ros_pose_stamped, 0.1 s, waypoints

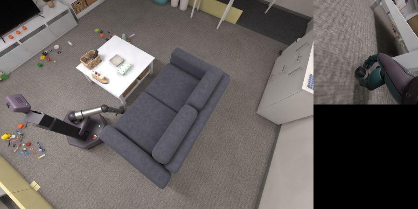R 457 -336 33, 13 -12 -98, 67 74 0, 37, tips 15 23 123, 24 75 125, 6 75 125, -10 40 65, -22 39 59. Base. Camera -170 -1025 2080, 39 7 -92, 25 -97 3
pose: {position: {x: 0.4567, y: -0.3358, z: 0.0325}, orientation: {x: 0.357, y: 0.930, z: -0.031, w: 0.081}}
gripper: {position: 0.0373}
thumb: {thumb_x: 0.0152, thumb_y: 0.0227, thumb_z: 0.1235}
index: {index_x: 0.0238, index_y: 0.0749, index_z: 0.1249}
middle: {middle_x: 0.0063, middle_y: 0.0751, middle_z: 0.1246}
ring: {ring_x: -0.0098, ring_y: 0.0401, ring_z: 0.0654}
little: {little_x: -0.0215, little_y: 0.0388, little_z: 0.0593}
base: {forward: 0.0000, left: 0.0000, turn_left: 0.000}

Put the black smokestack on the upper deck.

pose: {position: {x: 0.4580, y: -0.3369, z: 0.0219}, orientation: {x: 0.363, y: 0.928, z: -0.030, w: 0.078}}
gripper: {position: 0.0422}
thumb: {thumb_x: 0.0152, thumb_y: 0.0180, thumb_z: 0.1244}
index: {index_x: 0.0237, index_y: 0.0758, index_z: 0.1258}
middle: {middle_x: 0.0063, middle_y: 0.0750, middle_z: 0.1256}
ring: {ring_x: -0.0098, ring_y: 0.0410, ring_z: 0.0653}
little: {little_x: -0.0212, little_y: 0.0389, little_z: 0.0597}
base: {forward: 0.0004, left: -0.0001, turn_left: 0.000}
